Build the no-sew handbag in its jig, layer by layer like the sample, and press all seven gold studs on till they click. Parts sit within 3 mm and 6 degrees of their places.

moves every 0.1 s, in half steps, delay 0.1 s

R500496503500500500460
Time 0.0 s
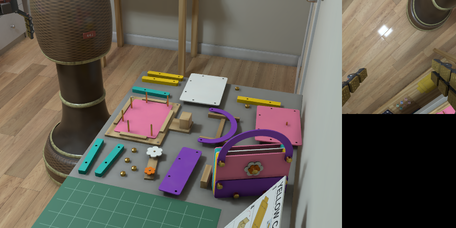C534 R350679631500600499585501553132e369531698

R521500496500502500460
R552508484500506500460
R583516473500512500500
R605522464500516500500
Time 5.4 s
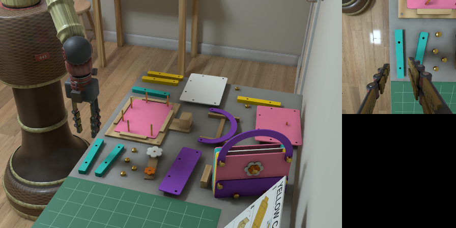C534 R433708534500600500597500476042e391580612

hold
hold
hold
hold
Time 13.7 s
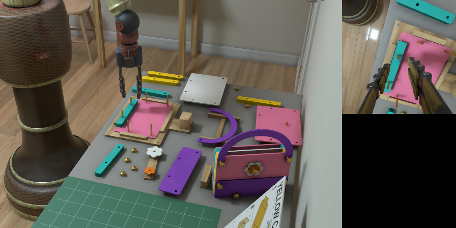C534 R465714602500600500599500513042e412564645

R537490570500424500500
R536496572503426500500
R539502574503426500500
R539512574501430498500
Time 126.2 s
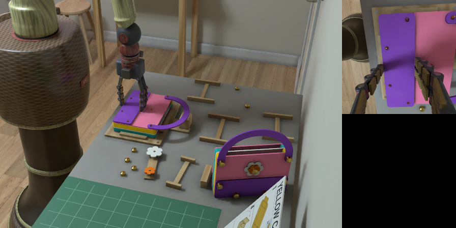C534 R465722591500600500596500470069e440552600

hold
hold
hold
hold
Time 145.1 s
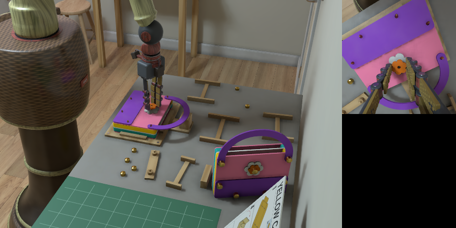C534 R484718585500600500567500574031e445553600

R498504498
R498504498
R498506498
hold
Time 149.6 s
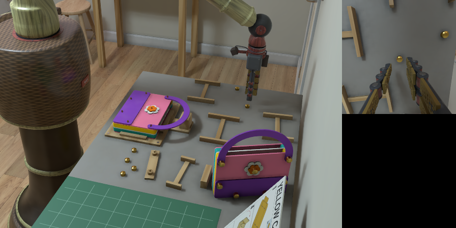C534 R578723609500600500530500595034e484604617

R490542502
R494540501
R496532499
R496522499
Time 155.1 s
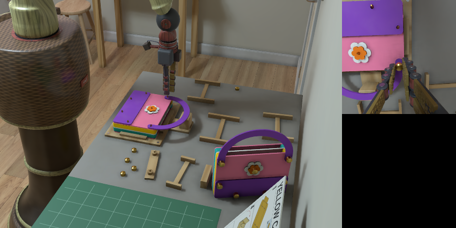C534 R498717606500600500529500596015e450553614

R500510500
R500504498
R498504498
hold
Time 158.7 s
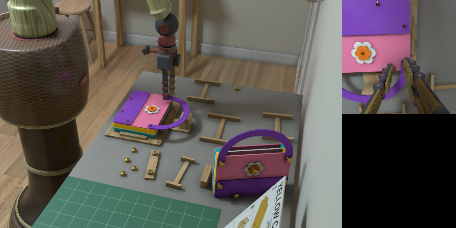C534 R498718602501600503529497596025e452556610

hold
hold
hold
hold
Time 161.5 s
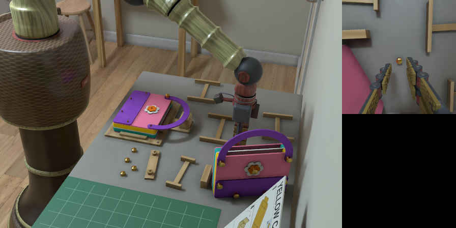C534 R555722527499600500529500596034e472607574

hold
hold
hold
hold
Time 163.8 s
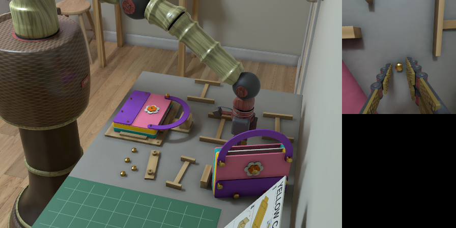C534 R555735528500600500529500596028e472616573

hold
hold
hold
hold
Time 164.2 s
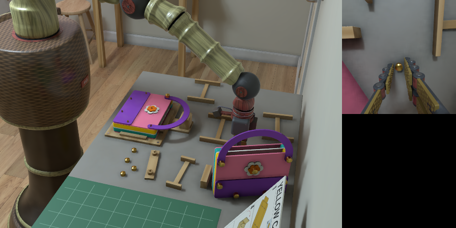C534 R555735528500600500529500596023e472617573

hold
hold
hold
hold
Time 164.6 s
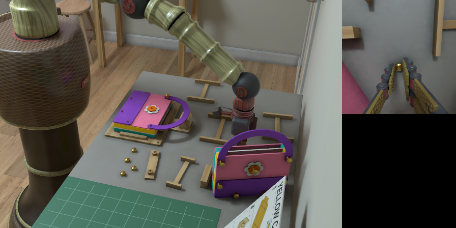C534 R555735528500600500529500596015e472617573

hold
R493486504
R490466508
R481450514
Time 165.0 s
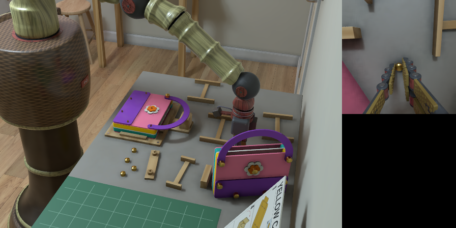C534 R555734528500600500529500596015e472615573

R469450525
R460460533
R455464538
R451468541
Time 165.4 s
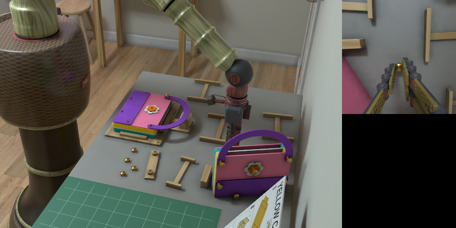C534 R549725532501600500529500596015e470599575

R446470544
R439472550
R436472554
R430472558
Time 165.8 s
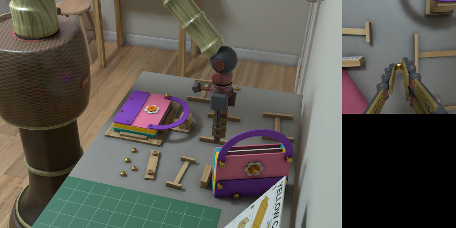C534 R538719542501600500529500596015e465583580

R427474560
R423476563
R421476564
R420478566
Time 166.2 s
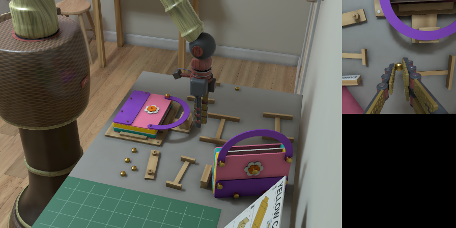C534 R522714555501600500529500596015e457568587

R418480566
R418482566
R418482566
R418486566
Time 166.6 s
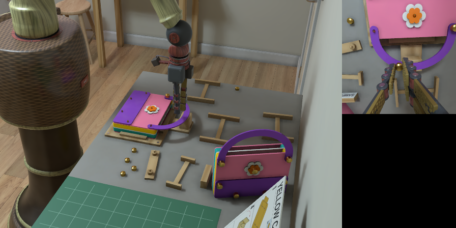C534 R505711569501600500529500596015e449555594

R418488566
R418490566
R418492566
R418498566
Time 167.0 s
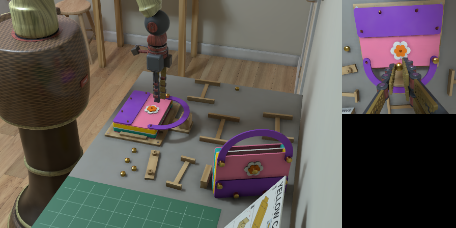C534 R487708584501600500529500596015e440547602

R418502566
R423512561
R431522551
R451528537
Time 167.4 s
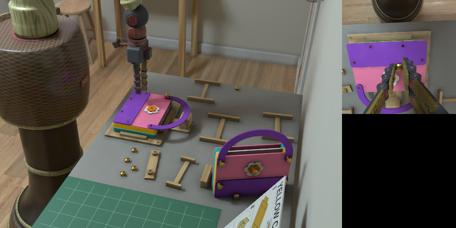C534 R470710599501600500529500596015e434543609

R473526518
R491516506
hold
hold
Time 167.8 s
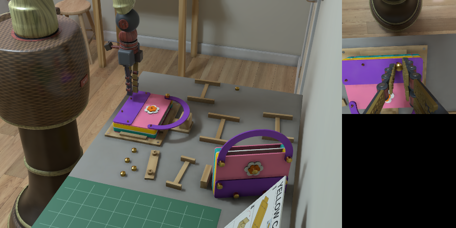C534 R464716604500600500529500596015e436546611

hold
hold
hold
hold
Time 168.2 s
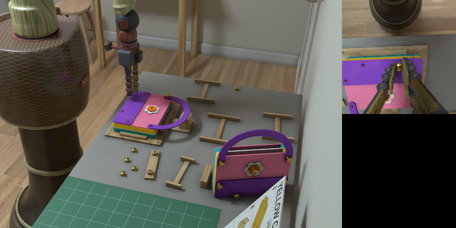C534 R463715604500600500529500596015e436546611

R499498496
R499498494
hold
hold
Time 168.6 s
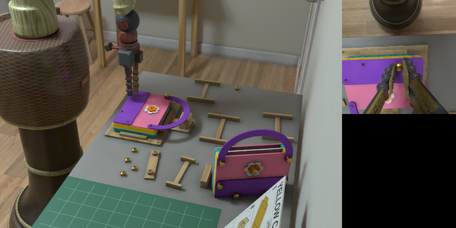C534 R464716603500600500529500596015e436546610

hold
R498504500
R496510501
R496510499
R498506498
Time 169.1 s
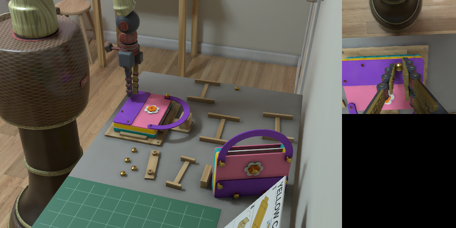C534 R464717604500600500529500596015e437547610

R496506499500502502500
R496506499
R498502498500500500500
hold
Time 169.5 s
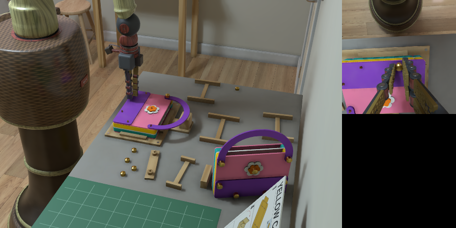C534 R463719604499600500530500595015e439549610

hold
hold
hold
R498500498
R498502498500498500500
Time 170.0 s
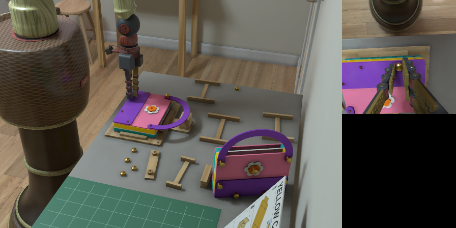C534 R464719604499600500530500595015e439549610

hold
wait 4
R496496499
hold
hold
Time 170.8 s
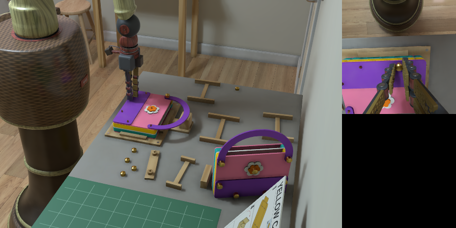C534 R463720603499600500529500596015e439549610

R496498501
hold
R496498499500500500510
hold
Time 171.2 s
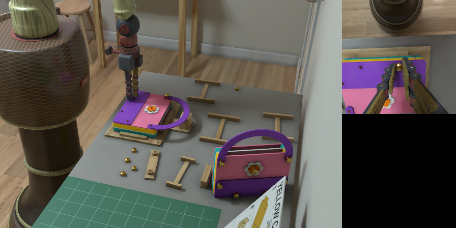C534 R463720604499600500529500596015e439549610

hold
hold
hold
hold
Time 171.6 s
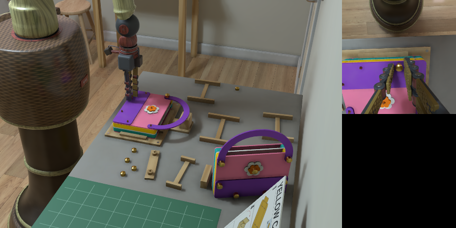C534 R463720604499600500529500596025e439549610

R500496500
R500492498
R497488497500500498500
R497486497
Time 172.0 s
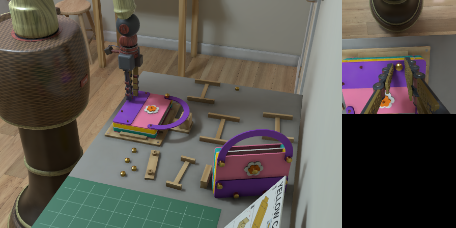C534 R463719603500600500529500596025e439549610

R495486497
R497488497
R496490493
R496490491
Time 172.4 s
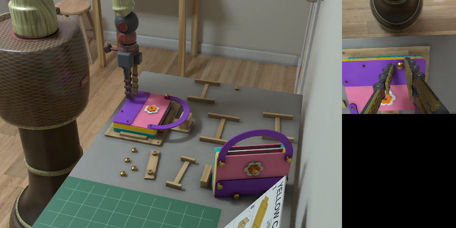C534 R463717603500600500529500596025e437547610

R496492489
R496494489
R493496487
R493498487
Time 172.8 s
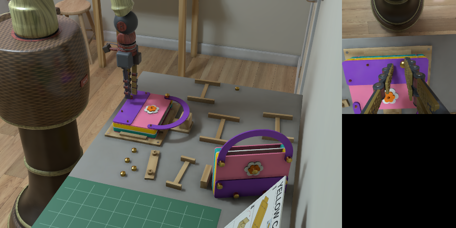C534 R462716601500600500529500596025e436546609

R496502491
R497504495
R497506497
R497508497
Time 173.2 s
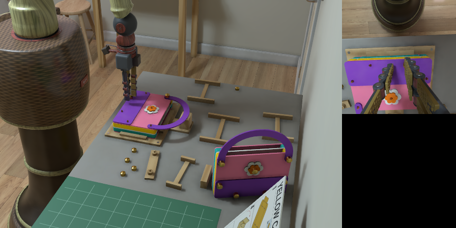C534 R462717599500600500529500596025e436547607

R498510498
R498514498
R498518498
R496522499
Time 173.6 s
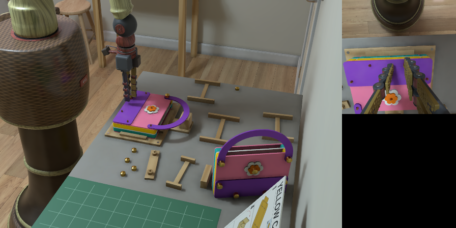C534 R462718599500600501529499596025e437547607

R495526497
R495528497
R495532495
R497498495498500500500
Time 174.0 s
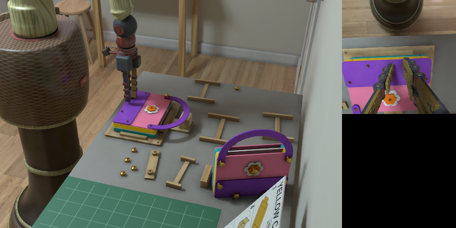C534 R462718600501600502529498596025e437548606

hold
R495500495
hold
hold
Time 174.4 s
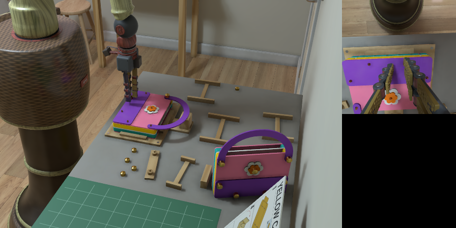C534 R463718599501600501529498596025e436548606

hold
R498478502498500502509
R510456508498498502500
R547452519498494500500
